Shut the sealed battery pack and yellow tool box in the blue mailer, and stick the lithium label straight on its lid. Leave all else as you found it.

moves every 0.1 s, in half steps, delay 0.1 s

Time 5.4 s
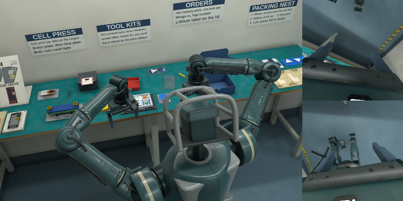C541 R540722489500600500588500548110e614681490 L462730472501600500412500452110e422687410

hold
B503501501
B511503505
B523506509
B534510514
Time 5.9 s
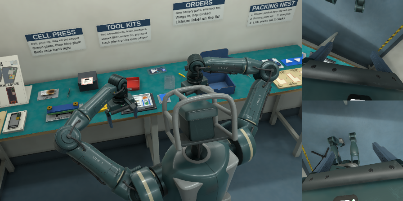C541 R537722490500600500587500549110e613681492 L460730473500600500413500451110e421687410

B544513518
B552515521
B559517524
B562519525
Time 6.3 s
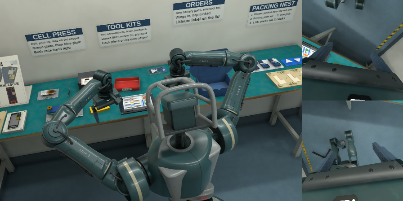C541 R518722505500600500585500553110e595681508 L442730483501600500416500446110e408687417

B564520526
B564519526
B563519526
B558517524
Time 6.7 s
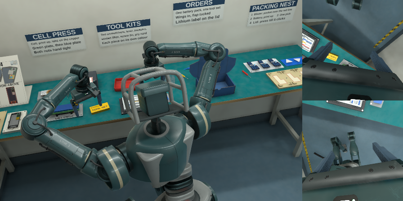C541 R489722523500600500580500560110e567681532 L415730495501600500420500440110e386687427

B552516522
B545513519
B536510515
B525507510
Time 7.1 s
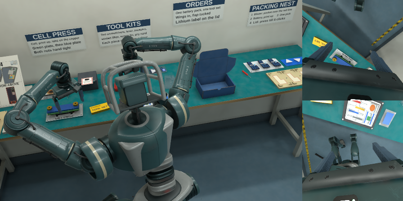C541 R466722535500600500576500564110e541681550 L393730503501600500424500435110e368687433

B513504505
hold
hold
hold
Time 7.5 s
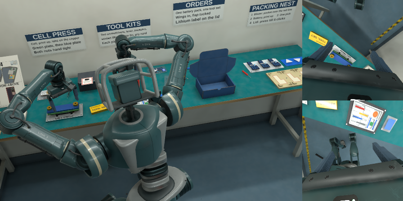C541 R461722538500600500576500566110e533681555 L388730505501600500425500434110e362687435

hold
hold
R488514521500512498500 L510518521500486498493
R474526544503526494495 L518538542502474496484
R470538562503534492500 L523554558501466494500
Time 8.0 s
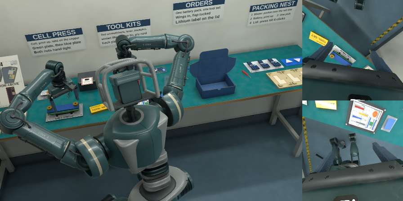C541 R460723539500600500578500563110e533682555 L390731506501600500427501431110e363687437

R476540566503536492494e475502510 L526558563503462494476
R487540571505536494500e485506509 L530558567503462494500
R497540576505536494497e489510511 L530558569501464494471
R503542581505538494500 L530560571501462494500
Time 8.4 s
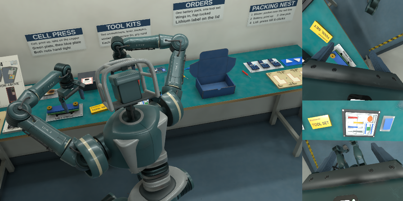C541 R455731553506600501591494541102e527682558 L395743519505600501448504415098e365689448

R508544585507538493497 L530560571501462494484e524516562
R516544586507536493500 L530558569503462492500e525520560
R522542586507536495497 L528558567501464492500e525524558
R528542589509536495500e504530520 L526556563501464492500
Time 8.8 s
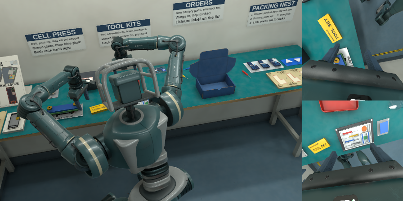C541 R456740570512599503598488515096e525686561 L401755534509600503473505404073e370693462

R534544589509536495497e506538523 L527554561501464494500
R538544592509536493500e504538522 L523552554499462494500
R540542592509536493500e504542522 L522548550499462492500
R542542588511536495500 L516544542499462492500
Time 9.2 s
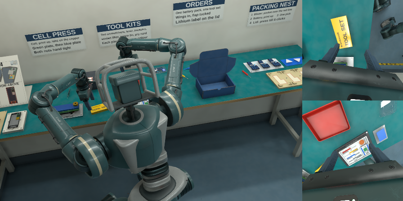C541 R463749590516599504598484488090e526693565 L407767547514599505500505400073e376699474

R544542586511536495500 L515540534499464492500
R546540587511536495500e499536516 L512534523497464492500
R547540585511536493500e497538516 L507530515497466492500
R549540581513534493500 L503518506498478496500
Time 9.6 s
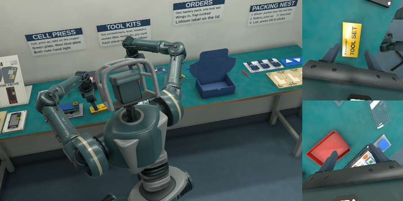C541 R472758608522597506591482461090e526701569 L410775554518598507528501404073e379705480

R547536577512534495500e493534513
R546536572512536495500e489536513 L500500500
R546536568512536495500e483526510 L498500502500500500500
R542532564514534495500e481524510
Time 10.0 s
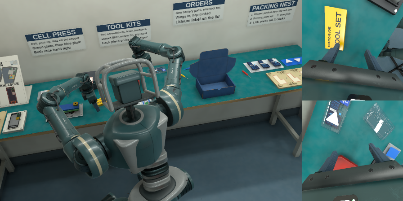C541 R482766625527596507577483438090e524708572 L411778555519598508537500407073e379706481

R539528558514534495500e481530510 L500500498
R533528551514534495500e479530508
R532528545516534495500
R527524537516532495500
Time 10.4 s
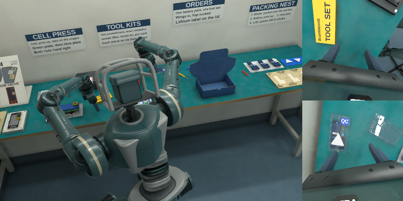C541 R490772638532594508557488419090e520714574 L411778555519598508537500407073e379706481

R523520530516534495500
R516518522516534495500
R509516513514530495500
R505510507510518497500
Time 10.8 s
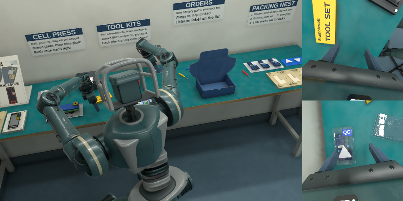C541 R495777644537592510535496406090e515718575 L411778555519598508537500407073e379706481

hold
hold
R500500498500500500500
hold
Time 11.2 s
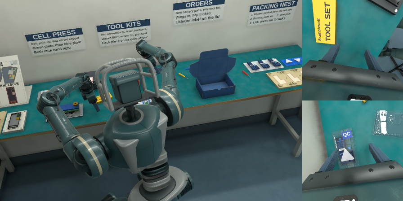C541 R496778645539591511527500404090e514719575 L411778555519598508537500407073e379706481

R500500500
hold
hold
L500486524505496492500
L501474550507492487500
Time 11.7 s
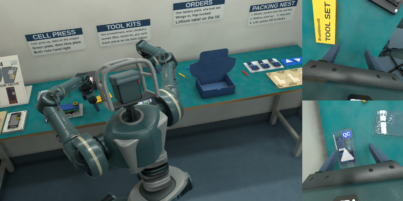C541 R496778645539591511527500404090e514719575 L411778555519598508537500407073e379706481

L501478578508490483500
R500500500 L500492592508492483500
L500510584508492483500
L502520566507492485500
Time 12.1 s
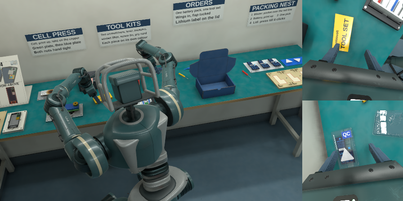C541 R496778645539591511527500404090e514719575 L411774569530594514543500410073e385713488

L501516536507494491500
L501506514
hold
hold
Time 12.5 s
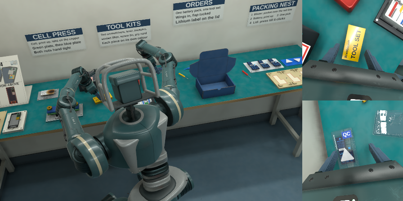C541 R496778645539591511527500404090e514719575 L411777578536591519546500411073e392722493

L510516505500500500497
L517528508
L519536508500502500496
L515532507
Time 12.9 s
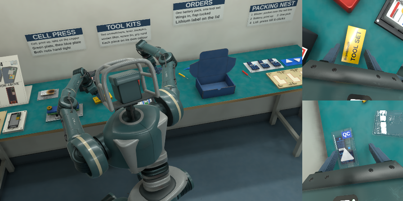C541 R496778645539591511527500404090e514719575 L413780579537591519546500411070e393724494

L508522505
L504508502
hold
L500500500500500500497
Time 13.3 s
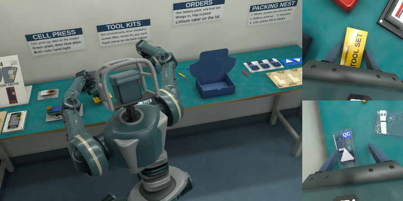C541 R496778645539591511527500404090e514719575 L415784580537591519546500411066e396727495

L500500500
L500500500500500500497
hold
L500500500500500500497
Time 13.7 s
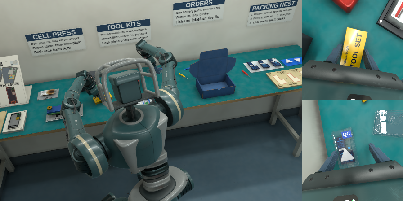C541 R496778645539591511527500404090e514719575 L415784580536591519546500411060e396727495

hold
L500500500500500500497
hold
L500500500500500500497
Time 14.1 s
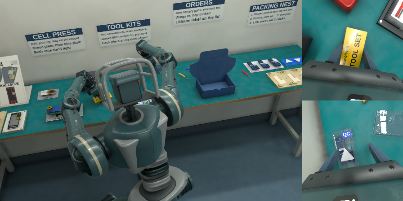C541 R496778645539591511527500404090e514719575 L415784580536591519546500411055e396727495

hold
L500500500500500500497
L500500500500500500497
hold
L500500500500500500497
hold
R498500504
R492504517
R485508531500500500496
R487514531
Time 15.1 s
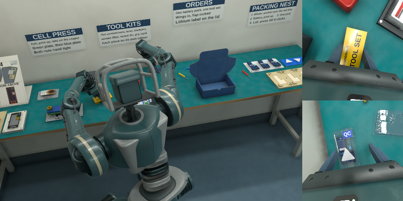C541 R495779646539591511527500404090e512720576 L415784580536591519546500411054e396727495

R496520520500500500497
R505524511
R509522507
R506514505
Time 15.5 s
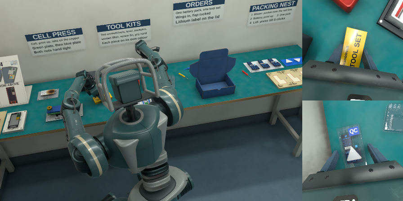C541 R494783651539591511527500404083e501727576 L415784580536591519546500411054e396726495

R502506500
hold
R502498500500500500497
hold
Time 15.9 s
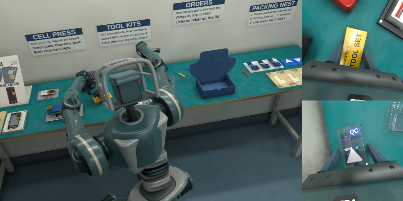C541 R495785651539591511527500404083e501728576 L415784580536591519546500411054e396727495

R500500500500500500497
hold
R500500500500500500497
hold
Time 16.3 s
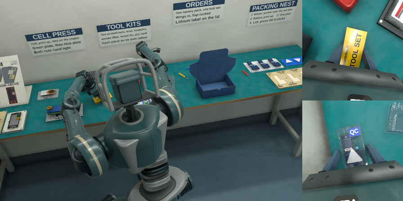C541 R495785651539591511527500404077e501728576 L415784580536591519546500411054e396727495

R500500500500500500497
hold
R500500500500500500497
hold
R500500500500500500497
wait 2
R495482493 L498478496
R486462483 L497456490500498500500
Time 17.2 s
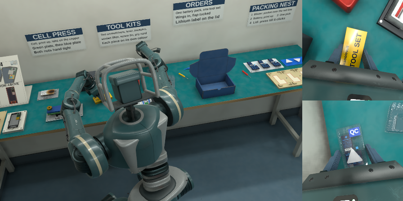C541 R495784651539591511527500404072e501728576 L415784580536591519546500411054e396727495

R469448463500496500500 L493436469500496500500
R455450446500492500500 L487432447500492500500
R442456430500490502500 L474436427500490500500e420416428
R437462424500488502500 L467446417500488500500e425426421
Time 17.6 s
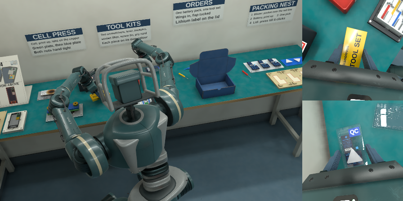C541 R487774643539591513531500405072e510718575 L413771572535591521549501413054e386716489

R433470422498488500500 L458458412498490498500e429442415
R431474419498490500500 L452466411498492498500
R429478419498490500500 L444472413498492498500
R431480419500490502500e489474493 L439474416498492500500
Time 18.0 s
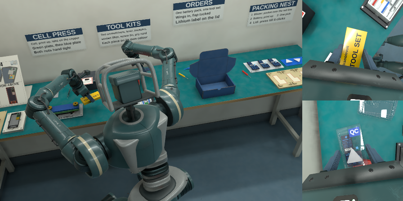C541 R473768626537591516538500408072e515710574 L403762554534591523556500417054e371702471

R431482417500490500500e481474492 L433476420500492500500
R431482417498490500500e473476491 L429480423500494500500
R431484419498490500500 L423480425498494500500
R431484419500492502500 L420480428498494500500
